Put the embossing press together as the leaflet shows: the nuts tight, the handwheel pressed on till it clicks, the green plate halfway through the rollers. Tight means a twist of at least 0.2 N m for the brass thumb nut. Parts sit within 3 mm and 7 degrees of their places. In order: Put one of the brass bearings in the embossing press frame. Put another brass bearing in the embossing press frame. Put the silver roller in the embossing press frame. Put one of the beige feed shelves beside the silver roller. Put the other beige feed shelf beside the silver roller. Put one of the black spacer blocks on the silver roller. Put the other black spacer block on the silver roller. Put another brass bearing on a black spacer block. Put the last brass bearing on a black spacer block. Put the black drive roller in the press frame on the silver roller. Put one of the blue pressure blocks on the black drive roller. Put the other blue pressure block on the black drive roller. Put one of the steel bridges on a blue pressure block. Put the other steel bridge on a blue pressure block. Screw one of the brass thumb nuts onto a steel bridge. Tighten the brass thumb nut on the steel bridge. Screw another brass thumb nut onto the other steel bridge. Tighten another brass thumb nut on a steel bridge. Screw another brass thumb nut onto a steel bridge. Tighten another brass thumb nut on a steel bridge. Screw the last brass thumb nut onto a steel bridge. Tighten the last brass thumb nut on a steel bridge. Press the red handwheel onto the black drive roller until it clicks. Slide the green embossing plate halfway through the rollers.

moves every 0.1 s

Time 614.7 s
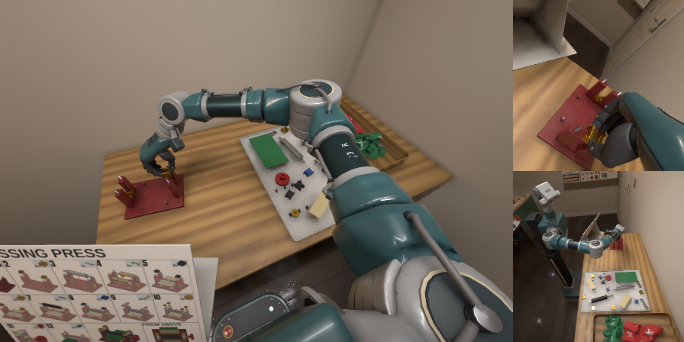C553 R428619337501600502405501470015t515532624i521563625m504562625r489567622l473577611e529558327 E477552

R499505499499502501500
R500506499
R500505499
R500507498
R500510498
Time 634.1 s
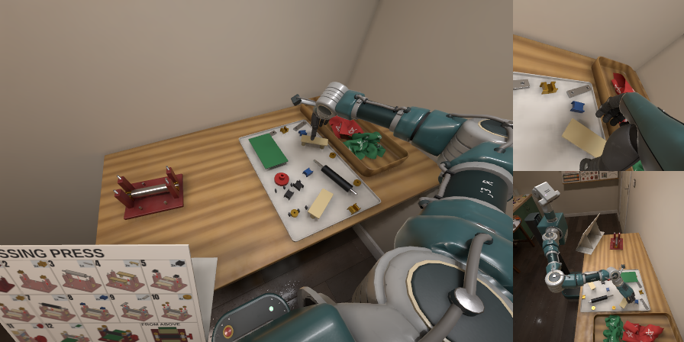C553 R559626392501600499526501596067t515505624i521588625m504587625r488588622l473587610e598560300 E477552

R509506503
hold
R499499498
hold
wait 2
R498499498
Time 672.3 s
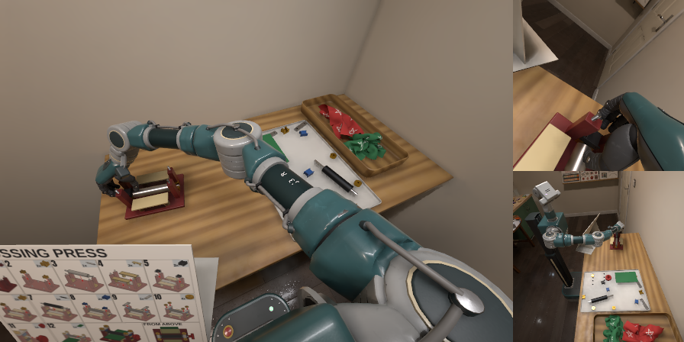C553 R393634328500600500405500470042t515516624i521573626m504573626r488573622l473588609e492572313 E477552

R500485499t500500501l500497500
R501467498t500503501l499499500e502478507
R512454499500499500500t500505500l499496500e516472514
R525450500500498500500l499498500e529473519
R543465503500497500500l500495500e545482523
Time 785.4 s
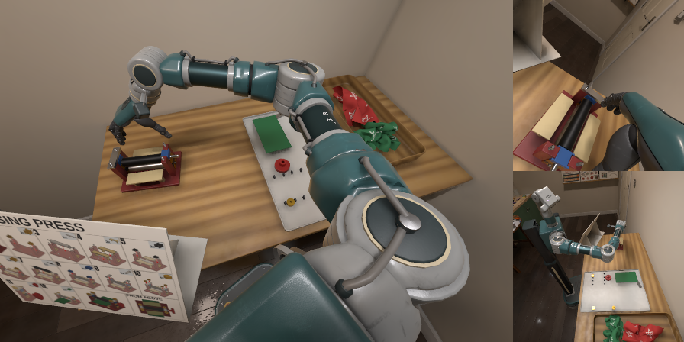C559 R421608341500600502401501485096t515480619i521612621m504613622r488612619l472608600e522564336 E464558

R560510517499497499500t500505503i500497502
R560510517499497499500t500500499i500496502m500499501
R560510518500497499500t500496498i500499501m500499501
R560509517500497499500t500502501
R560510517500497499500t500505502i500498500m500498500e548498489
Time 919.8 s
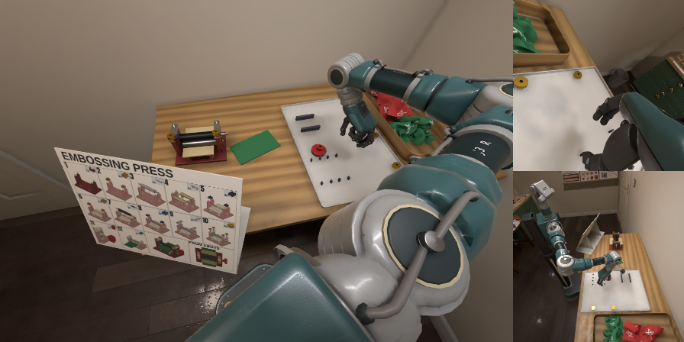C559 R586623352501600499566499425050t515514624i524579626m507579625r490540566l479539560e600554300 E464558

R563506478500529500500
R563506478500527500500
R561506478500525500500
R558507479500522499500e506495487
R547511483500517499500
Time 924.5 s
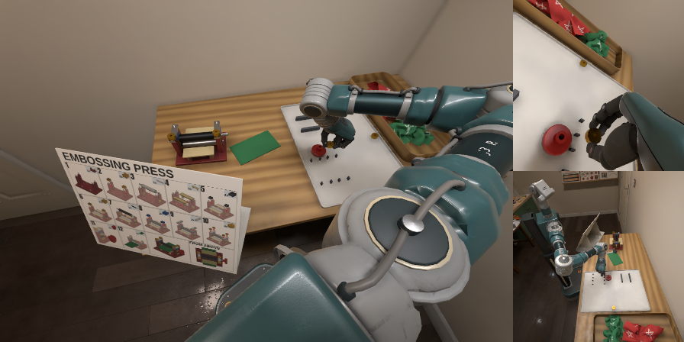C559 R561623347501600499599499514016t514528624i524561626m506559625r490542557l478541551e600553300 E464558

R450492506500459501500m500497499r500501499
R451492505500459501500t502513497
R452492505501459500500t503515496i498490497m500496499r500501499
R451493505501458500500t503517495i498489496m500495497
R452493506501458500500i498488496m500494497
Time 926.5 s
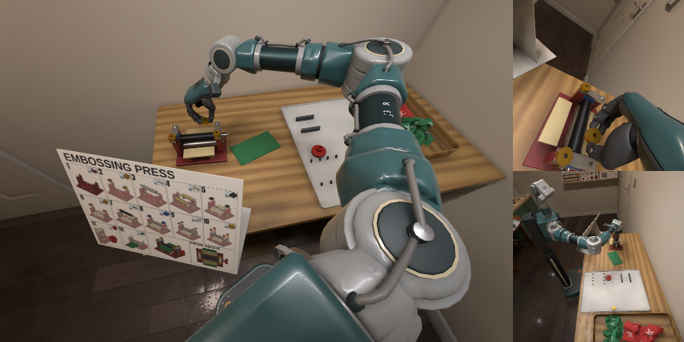C559 R455610364502600501400502501016t515528624i524561626m507559624r490543556l478541551e553554334 E464558

R439494507500464501500
R444498506500469501500
R455507504501475501500
R469519502501482501500t503517495m499496499
R484520501501490500500
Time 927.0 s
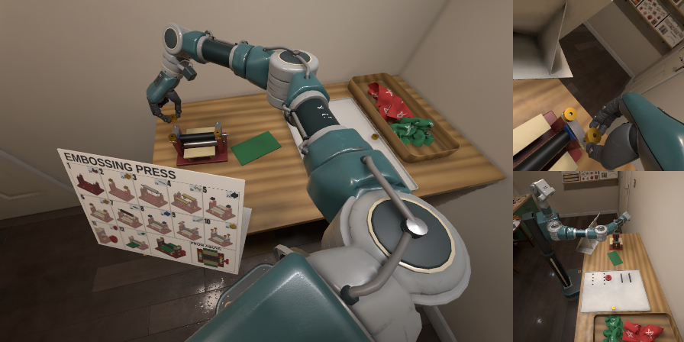C559 R429612367500600501413501451016t515528624i524561626m507559625r490543556l478541551e516560335 E464558

R495510500
hold
Rt503512497i498490496m500498499
hold
hold
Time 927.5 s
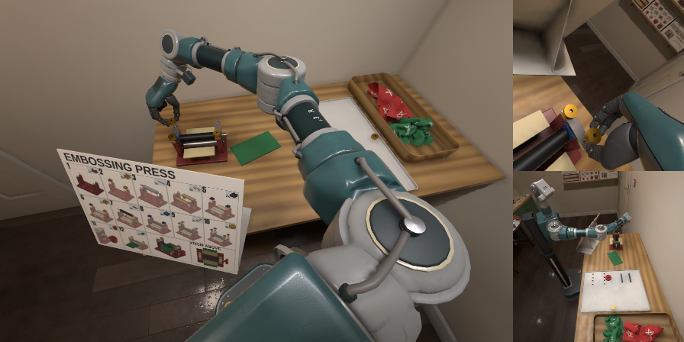C559 R428614368500600501414501448017t515528624i523561626m506559625r490543556l478541551e512561335 E464558

R500502499t502512497
R501504499499500499500
R501505499
R500505498
R500506498
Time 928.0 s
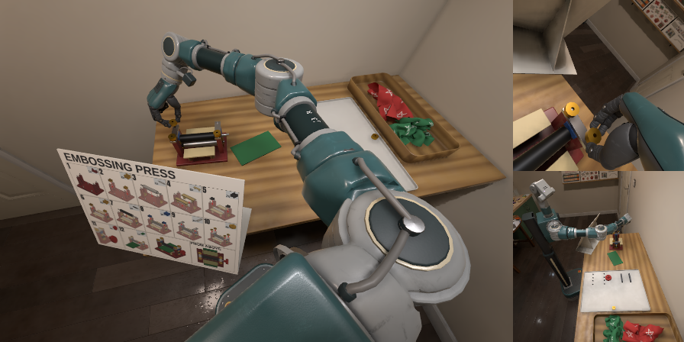C559 R428617368501600500414501448017t515528624i523561625m506559625r490543556l478541551e511562334 E464558

R500507498
hold
R500501498
Rt501513497i499489497
hold
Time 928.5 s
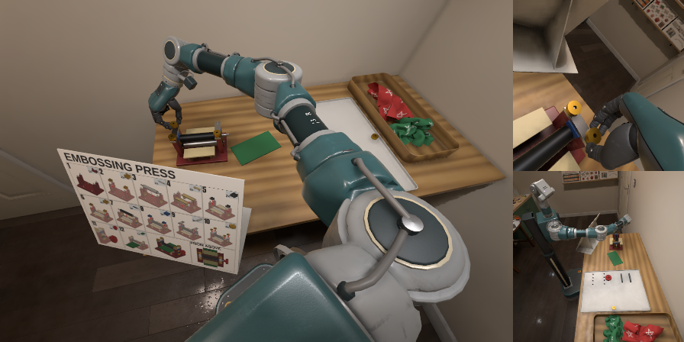C559 R428619368501600500414501448017t515528624i524561626m506559625r490543556l478541551e511563334 E464558

Rt501510498i499492498m500499500
R501501498t500503499i499497499
R503501497501499500500t500499500i499501500m500501500e502499501
R502501497i499502500e500499501
Rt501498500i500502500m500502500e499499500
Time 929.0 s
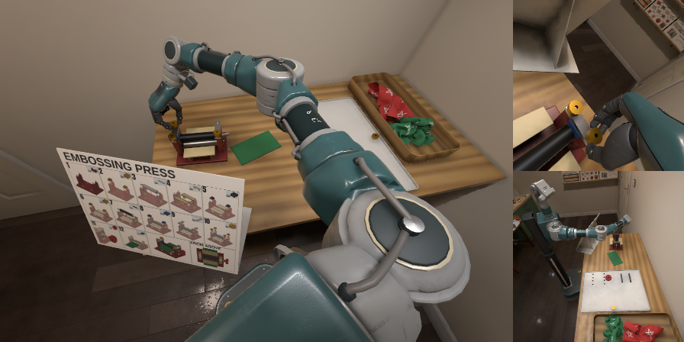C559 R428618367501600501415502448020t515526624i523563626m506561625r490543556l478541551e512562334 E464558

R498500497t501498500i500502500m500502500
R497499496t501495500i500506500m500508500r500499501l500499501
R495499494t500493500i500509500m500512500r500499502l501498503
R495499493t500494500r500498506l500498505
R496500489r500499504
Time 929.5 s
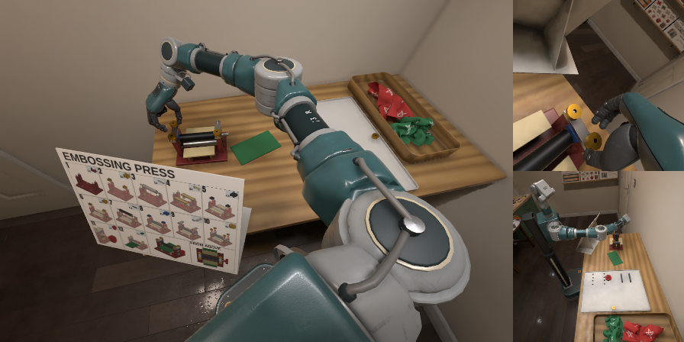C559 R426618366501600501415502448040t515517625i524572626m506573625r490541560l478539555e511562334 E464558

R498500485l500500502
R497499484r500500502l501501503
R494498486t501505499
R490499491t500506499r500500502
R487500495t499507499r500500502l500500502
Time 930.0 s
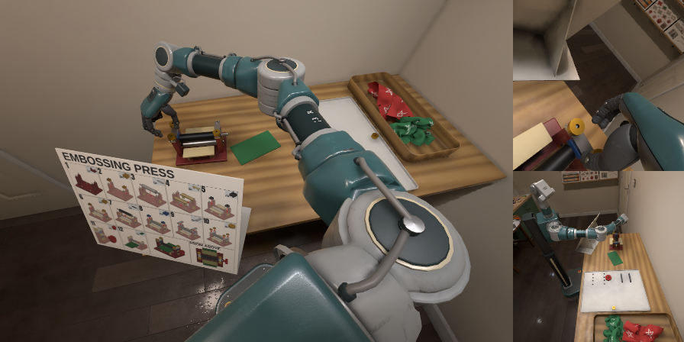C559 R423618360501600501415502448043t518515624i524573626m506573625r490541563l479540558e512562335 E464558

R486499500t498508499r500500502
R487499505t495508499r500500502l500499501
R491499511r500500502
R497500513t491501500
R503500513t492497501
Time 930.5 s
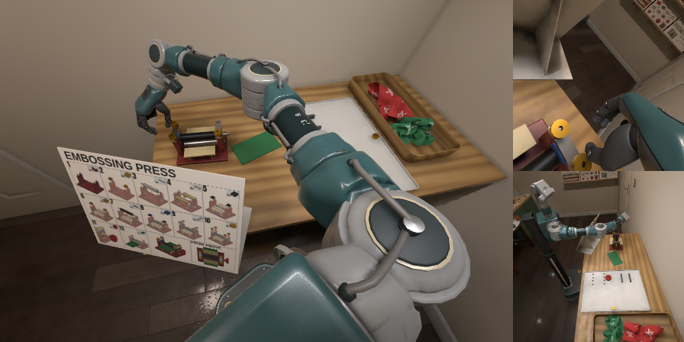C559 R419618364501600501415501448031t515527623i524573626m506573625r490541566l478539559e504562333 E464558

R508500511t494494501
R512500508t496491501
R515501504t499490501
R515501498t502489502
R514500493t505490502e518498505
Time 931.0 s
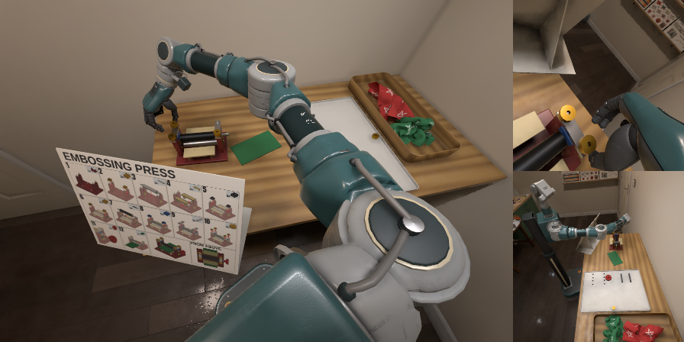C559 R425618366501600501415502448040t507518624i524573626m506573625r490541566l478539559e508562333 E464558

R509499488t508494501
R504498486t508498501
R498500486t505501500
R494500488t503504500
R490500492t500505499
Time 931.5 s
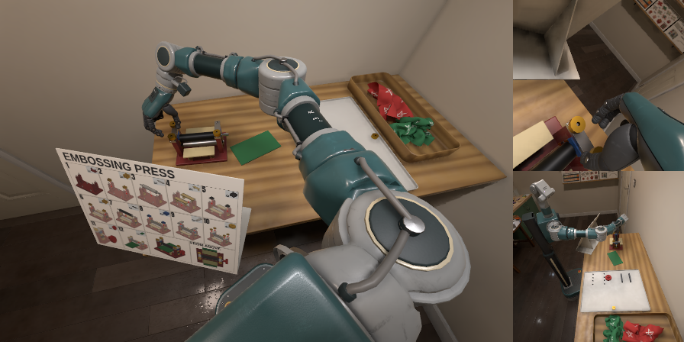C559 R424619361501600501415502448044t518514625i524573626m506573625r490541566l478539559e513562335 E464558

R488499495t499506499
R488499501t497506499
R488499505t495507499
R491500510t492506499
R496500513t489502500
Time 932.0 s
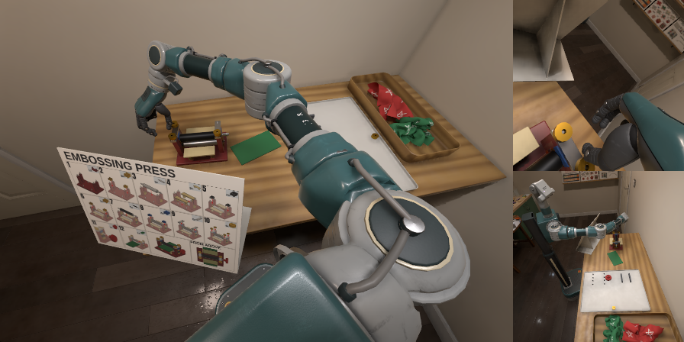C559 R419618363501600501415501448033t519525623i524573626m506573625r490541566l478539559e505562333 E464558

R503501514t490497500
R509500512t493494501
R513500507t496492501
R515500503t499490502
R515500497t502490501
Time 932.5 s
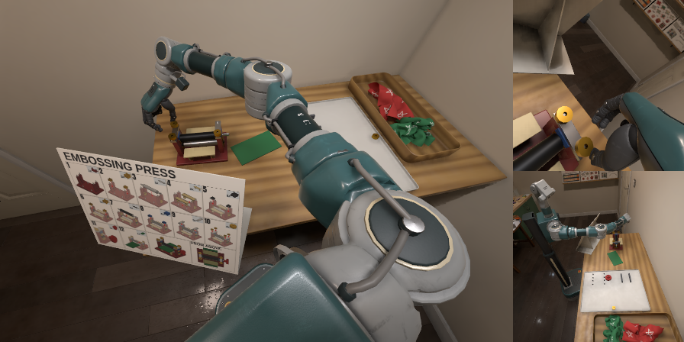C559 R423619367501600501415502448037t507521624i524573626m506573625r490541566l478539559e506562333 E464558

R513500493t505491501
R509499488t508495501e516499504
R504499486t507499501e511498503
R498499486t505502500e504499501
R494499488t502504500e497499500
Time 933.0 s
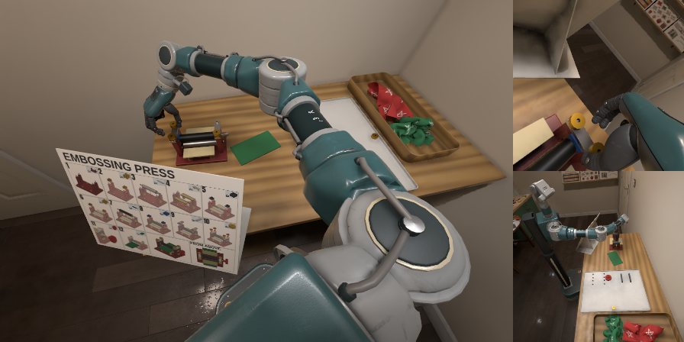C559 R425619362501600501415502448045t516513625i524573626m506573625r490541566l478539559e513562335 E464558

R490500491t501505499e491501498
R488499495t499506499
R492499497t497507499
hold
Rt494506500
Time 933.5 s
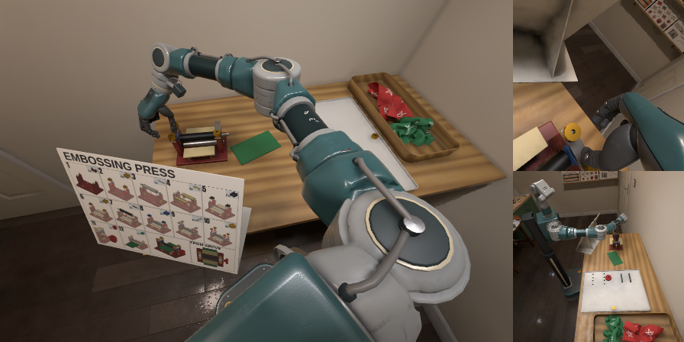C559 R422619360501600501415502448039t519519624i524573626m506573625r490541566l478539559e510562334 E464558

Rt493504500
hold
R499500501t493501499
R495500504t493499499
R492500507t493498500
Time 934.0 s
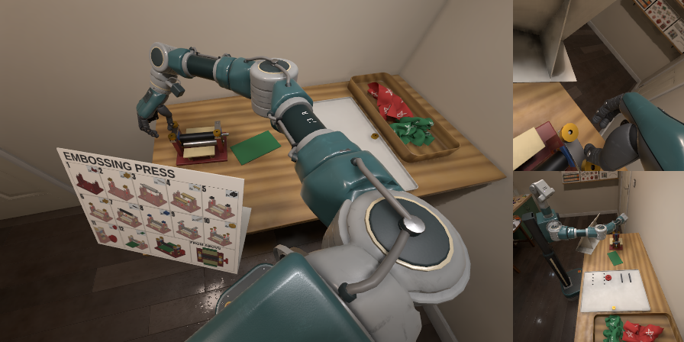C559 R420618361501600501415501448033t516525623i524573626m506573625r490541566l478539559e508562334 E464558

R493500511t493495500
R498501512t494493500
R504500512t496492501
R509500510t498491501
R513500507t500491501
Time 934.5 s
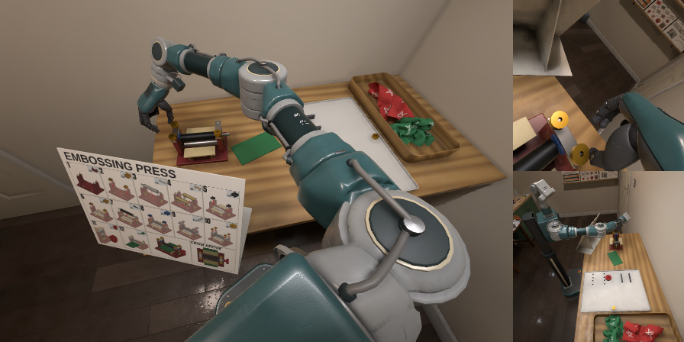C559 R421618366501600501415501448037t509521624i524573626m506573625r490541566l478539559e503562332 E464558

R515500502t503492501
R514500496t505495501
R511499492t505498500
R507499489t505500500
R503499487t504502500
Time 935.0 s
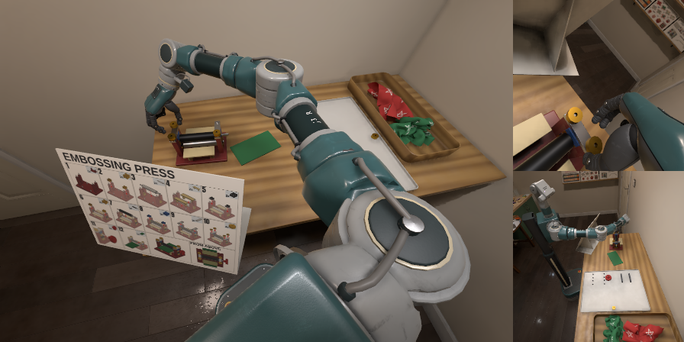C559 R426619364501600501415502448044t515514624i524573626m506573625r490541566l478539559e511562334 E464558

R498500486t502503500
R494499488t501505500e498498500
R489499491t500506500e490497498
R487498495t499506500
R487499500t497507499
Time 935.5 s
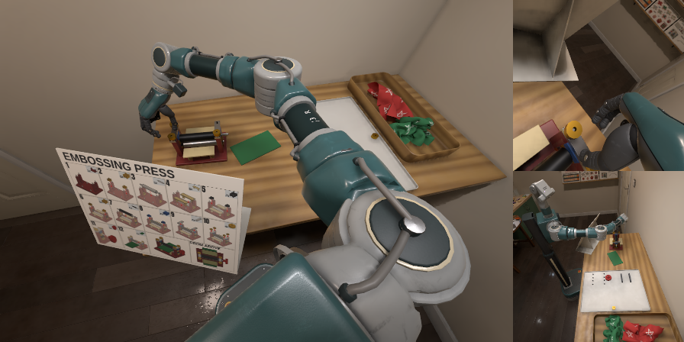C559 R422618360502600501415502448042t520516625i524573626m506573625r490541566l478539559e510561334 E464558

R488500506t494507499
R492500511t492505499
R497501513t490501500
R504501513t492497500
R509501510t494494500
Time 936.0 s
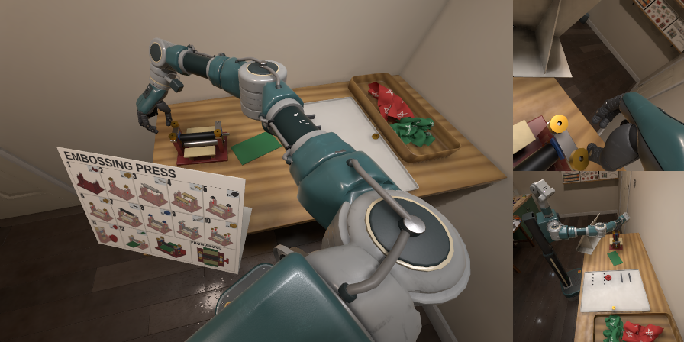C559 R420618365501600501415501448031t512527623i524573626m506573625r490541566l478539559e503562332 E464558

R513500506t496491501
R515500502t499489501
R515500498t503489502
R512500492t506491501
R508500488t508495501
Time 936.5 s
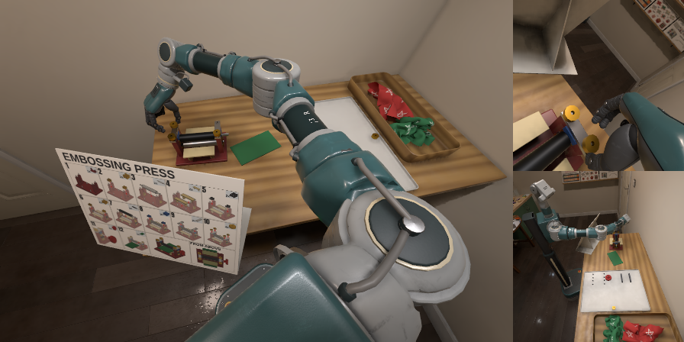C559 R426618365501600501415501448044t511514624i524573626m506573625r490541566l478539559e510562334 E464558

R503500486t506499500
R498500486t504502500
R494499488t502505500
R490499491t500506500
R487499496t499506500
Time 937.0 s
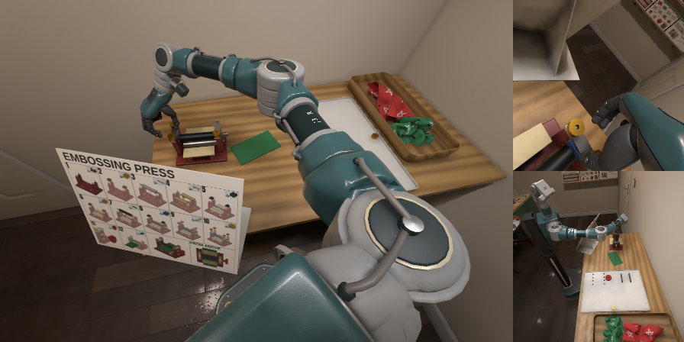C559 R423619360501600501415502448044t519514625i524573626m506573625r490541566l478539559e512562335 E464558

R487499501t497507500
R488499506t495508499
R492500510t491506499
R497500513t490502499
R504501513t491497500
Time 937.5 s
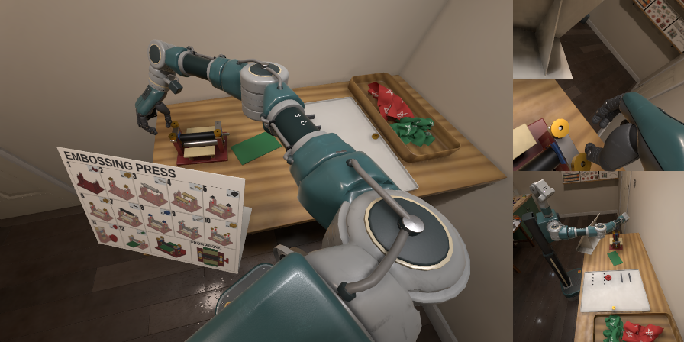C559 R419618364501600501415501448031t515527623i524573626m506573625r490541566l478539559e504563332 E464558

R509500511t494494500
R513500507t496492501e504497502
R515500503t500490501
R515500498t503490502
R513500494t506491502
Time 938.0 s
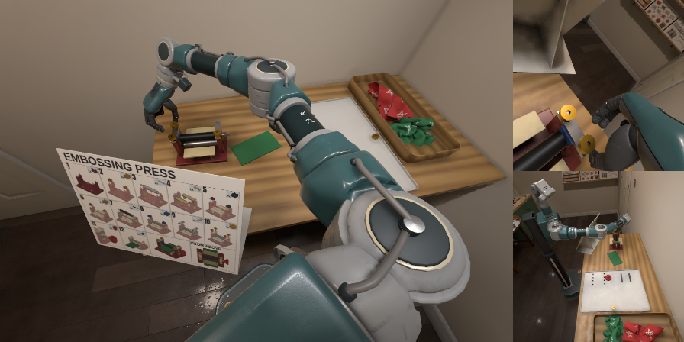C559 R425619366501600501415502448041t508517624i524573626m506573625r490541566l478539559e508562333 E464558

R511499496t508494501
R509499501t506498500
R507500504t503503500
R506500503t501506500
hold
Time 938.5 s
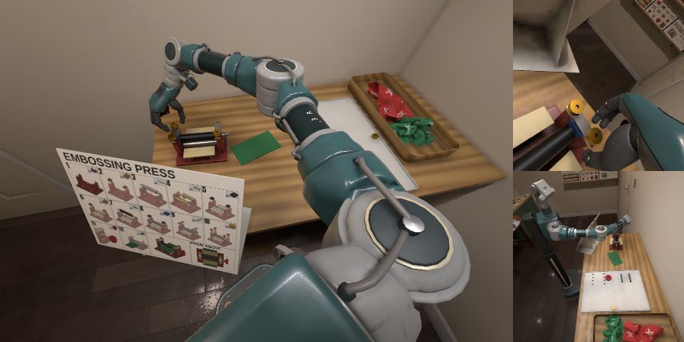C559 R429619367501600501415501448040t516518625i524573626m506573625r490541566l478539559e512562334 E464558

hold
hold
Rt499501500
hold
R501499498
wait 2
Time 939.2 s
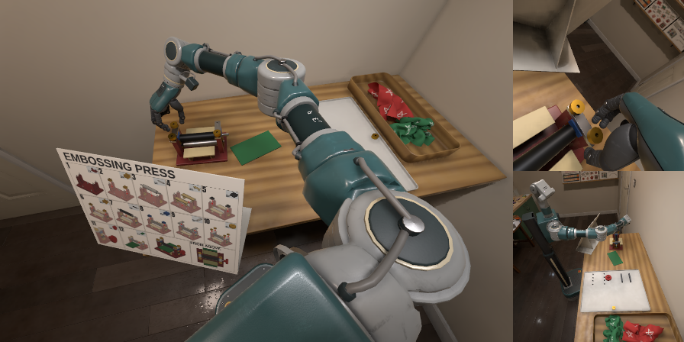C559 R429619367501600501415502448038t515520625i524573626m506573625r490541566l478539559e512562335 E464558

hold
Rt500504500i500495500m500497500
Rt500510500i500490500m500491500
Rt500511500i500493500m500488500
Rt500505500i500493500m500495500
Rt500500499i500498500m500498500
Rt502518494i499490497m500493497r500500499l501500499
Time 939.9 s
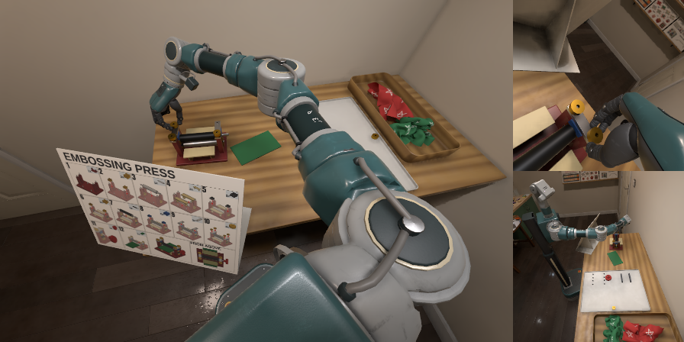C559 R429619367501600501415501448021t515528624i524563626m506564626r490541566l478539559e512562335 E464558

Rt504532487i498484494m500485493r500500497l501500497
Rt503529489i498486495m500487494
Ri497485495m499487494r500500497l501500497
Rt502526490i497486495r500500497l501500498
Rt502525491i497487495m499488495l500500498
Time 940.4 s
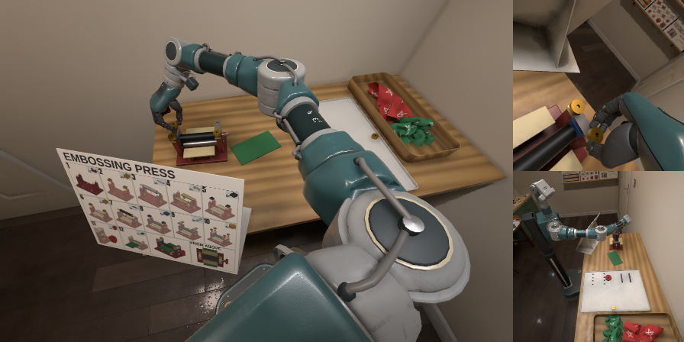C559 R429619367501600501415501448016t516531624i524561625m506563625r490540561l479539555e512562335 E464558

Rt501522492i498488496m500489496r500500497l500500498
R500499499t501520493i498490496m500491496l500500498
Rt501519494i499490497r500501497l500501498
Rt501517495i499491497m500492497l500501498
Rr500501498
Rt501516495l500501499
Ri498492497m499493497r499501499
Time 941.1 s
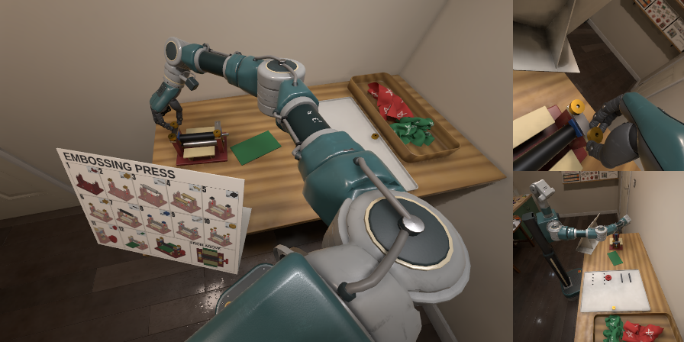C559 R429619367501600501415501448017t516531624i525562625m506563625r490541557l478541552e512562335 E464558

Rr499501499l500501499
R501499498500504500500
R501499499500519500500t500518494i498490497m500491496r500501499
R501499499500535500500t501519494e535493507
R501499499500542501500t502520493i498489497m500490496
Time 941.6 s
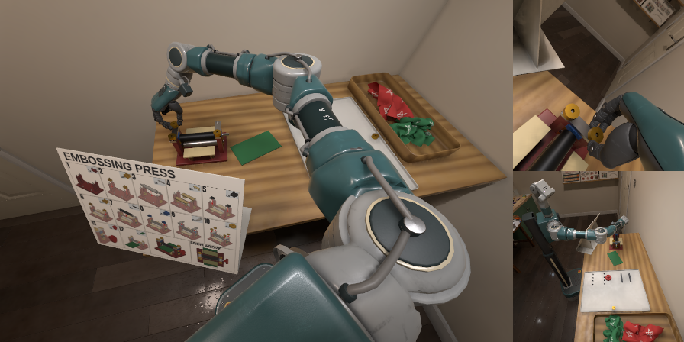C559 R429619367502600500402502478017t514531624i524562625m506564625r490543556l478541551e520561336 E464558

R500499499500542501500t503524491i498487496m500487495
R500499499500539500500t504526490i497486495m499485494e517478502
R500499499501537500500t505526490m499485493
R501499500501536500500t507522492i497490496m499486494e504483500
R501499500500537500500t508523492e500500501
